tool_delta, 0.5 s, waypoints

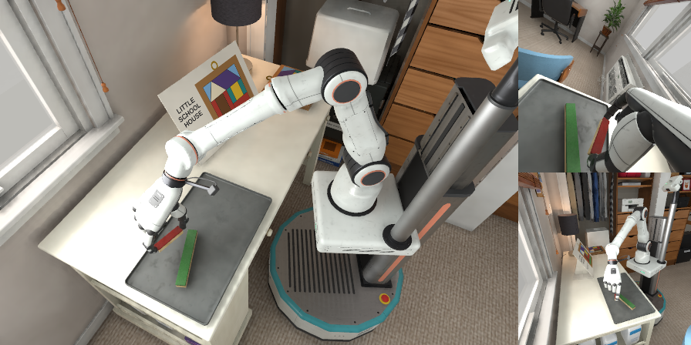R -246 895 450, -1 100 -1, -67 -2 -74, 57, tips 22 12 177, 22 118 178, 9 64 89, -14 60 79, -31 60 72. Base. Camera 1760, 2 79 61, 100 -3 0

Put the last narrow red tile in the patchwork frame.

R464312496502500533485t501511500i501490500m500500500r500500500l501500500
